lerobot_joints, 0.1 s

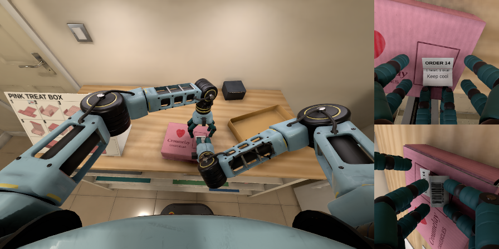R joints 77 28 -121 131 13 -91 -63, 391 -68 79, 72 2 -70, -70 -2 -72, 17, tips 19 -17 131, 19 16 131, -19 16 131, -19 -17 131. L joints 80 -2 -95 63 -89 85 -22, 452 -64 95, -16 -1 -99, 5 -100 0, 67, tips 18 41 131, 19 -42 131, -19 -41 131, -19 42 131. Torso joints 787. Base. Head 0 54. Camera 126 -1 617, 58 0 -81, 0 -100 0
{"right_j1.pos": 76.8, "right_j2.pos": 28.2, "right_j3.pos": -120.5, "right_j4.pos": 130.9, "right_j5.pos": 13.1, "right_j6.pos": -91.0, "right_j7.pos": -63.2, "right_grip.pos": 15, "right_thumb_x.pos": 18.7, "right_thumb_y.pos": -17.0, "right_thumb_z.pos": 130.8, "right_index_x.pos": 18.6, "right_index_y.pos": 16.4, "right_index_z.pos": 130.9, "right_middle_x.pos": -18.6, "right_middle_y.pos": 16.5, "right_middle_z.pos": 131.0, "right_ring_x.pos": -18.6, "right_ring_y.pos": -17.1, "right_ring_z.pos": 131.4, "left_j1.pos": 79.7, "left_j2.pos": -1.7, "left_j3.pos": -95.1, "left_j4.pos": 63.3, "left_j5.pos": -88.6, "left_j6.pos": 84.6, "left_j7.pos": -22.2, "left_grip.pos": 60, "left_thumb_x.pos": 18.5, "left_thumb_y.pos": 41.3, "left_thumb_z.pos": 130.8, "left_index_x.pos": 18.6, "left_index_y.pos": -41.5, "left_index_z.pos": 131.1, "left_middle_x.pos": -18.6, "left_middle_y.pos": -41.5, "left_middle_z.pos": 131.0, "left_ring_x.pos": -18.6, "left_ring_y.pos": 41.6, "left_ring_z.pos": 131.1, "t1.pos": 787.0, "forward.pos": 0.0, "left.pos": 0.0, "turn_left.pos": 0.0, "pan.pos": 0.1, "tilt.pos": 54.4}

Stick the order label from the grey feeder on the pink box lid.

{"right_j1.pos": 76.7, "right_j2.pos": 28.2, "right_j3.pos": -120.7, "right_j4.pos": 130.5, "right_j5.pos": 12.8, "right_j6.pos": -90.8, "right_j7.pos": -63.1, "right_grip.pos": 19, "right_thumb_x.pos": 18.7, "right_thumb_y.pos": -16.6, "right_thumb_z.pos": 131.0, "right_index_x.pos": 18.6, "right_index_y.pos": 20.3, "right_index_z.pos": 131.9, "right_middle_x.pos": -18.6, "right_middle_y.pos": 20.6, "right_middle_z.pos": 132.7, "right_ring_x.pos": -18.6, "right_ring_y.pos": -17.1, "right_ring_z.pos": 131.0, "left_j1.pos": 78.7, "left_j2.pos": -0.4, "left_j3.pos": -96.6, "left_j4.pos": 67.5, "left_j5.pos": -90.7, "left_j6.pos": 82.3, "left_j7.pos": -19.0, "left_grip.pos": 60, "left_thumb_x.pos": 18.5, "left_thumb_y.pos": 41.5, "left_thumb_z.pos": 130.8, "left_index_x.pos": 18.6, "left_index_y.pos": -42.1, "left_index_z.pos": 131.1, "left_middle_x.pos": -18.6, "left_middle_y.pos": -42.1, "left_middle_z.pos": 131.0, "left_ring_x.pos": -18.6, "left_ring_y.pos": 42.4, "left_ring_z.pos": 131.3, "t1.pos": 786.8, "forward.pos": 0.1, "left.pos": 0.0, "turn_left.pos": 0.0, "pan.pos": 0.1, "tilt.pos": 54.4}
